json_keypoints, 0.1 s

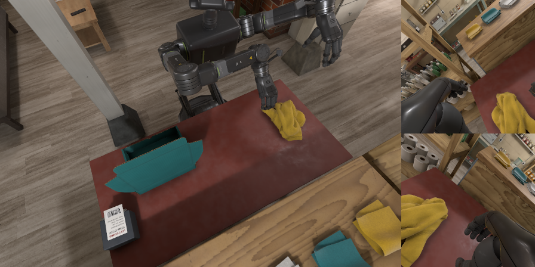R 475 70 176, 0 -1 -100, 100 2 0, 44, tips 15 17 124, 21 77 126, 4 76 125, -12 78 122, -27 79 109. L 489 231 381, 0 0 -100, -100 0 0, 96, tips 15 12 123, 21 -106 124, 4 -106 125, -13 -107 122, -28 -104 102. Base. Camera 878 -420 932, -45 18 -88, 44 90 -5
{"right": {"points": [475.3, 71.0, 296.0, 442.7, 69.7, 176.2, 507.0, 70.7, 175.9], "thumb": [15.1, 17.1, 124.2], "index": [21.0, 76.6, 125.5], "middle": [4.1, 76.4, 125.3], "ring": [-12.4, 77.7, 121.7], "little": [-27.5, 79.5, 109.3]}, "left": {"points": [489.7, 231.0, 501.3, 431.5, 230.7, 381.4, 547.5, 230.8, 381.2], "thumb": [15.1, 12.0, 123.1], "index": [21.1, -105.7, 124.2], "middle": [4.0, -106.2, 125.3], "ring": [-12.5, -106.9, 121.6], "little": [-28.1, -104.4, 102.2]}, "base": [0.0, 0.0, 0.000]}

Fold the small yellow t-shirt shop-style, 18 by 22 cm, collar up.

{"right": {"points": [484.8, 99.0, 275.7, 452.3, 98.5, 155.7, 517.0, 99.1, 155.6], "thumb": [15.2, 16.5, 124.3], "index": [21.0, 76.8, 125.5], "middle": [4.1, 77.2, 125.3], "ring": [-12.4, 77.5, 121.7], "little": [-27.3, 79.2, 109.3]}, "left": {"points": [489.2, 230.9, 501.5, 431.2, 230.7, 381.6, 547.2, 230.7, 381.5]}}
